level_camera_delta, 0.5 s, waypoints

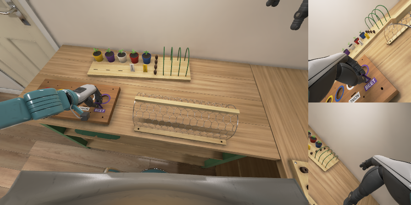R 320 155 362, 0 100 0, 3 0 100, 96, tips 15 -12 123, 21 106 124, 4 106 125. L -241 472 289, 3 100 8, -17 8 -98, 2, tips 15 -39 125, 24 -56 126, 7 -56 126. Base. Head 2 58. Camera 543, 0 85 53, 100 0 0

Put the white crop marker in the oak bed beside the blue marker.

R500500500 L500500500500500500514t500508500i500493500m500494500
